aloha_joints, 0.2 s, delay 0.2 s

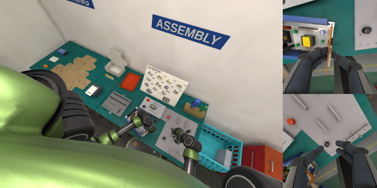R joints 3 -36 120 33 -59 122, 283 -180 149, 1 0 -100, -73 -69 -1, 30, tips 0 -24 145, 12 23 146, -12 23 147. L joints -35 -20 107 36 -82 96, 262 27 125, 4 6 -100, -43 -90 -7, 2, tips 0 9 144, 12 -10 146, -12 -10 146. Torso joints 810. Base. Camera 92 23 1016, 45 18 -87, 36 -93 0
[-0.608, -0.345, 1.876, 0.629, -1.439, 1.670, 0.01, 0.000, 0.009, 0.144, 0.012, -0.010, 0.146, -0.012, -0.010, 0.146, 0.053, -0.621, 2.096, 0.577, -1.024, 2.138, 0.24, 0.000, -0.024, 0.145, 0.012, 0.023, 0.146, -0.012, 0.023, 0.147, 0.810, 0.000, 0.000, 0.000]

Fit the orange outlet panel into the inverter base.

[-0.623, -0.334, 1.838, 0.610, -1.412, 1.683, 0.00, 0.000, -0.012, 0.133, 0.012, 0.010, 0.135, -0.012, 0.011, 0.136, 0.053, -0.621, 2.096, 0.577, -1.024, 2.138, 0.24, 0.000, -0.025, 0.145, 0.012, 0.023, 0.146, -0.012, 0.023, 0.147, 0.810, 0.000, 0.000, 0.000]
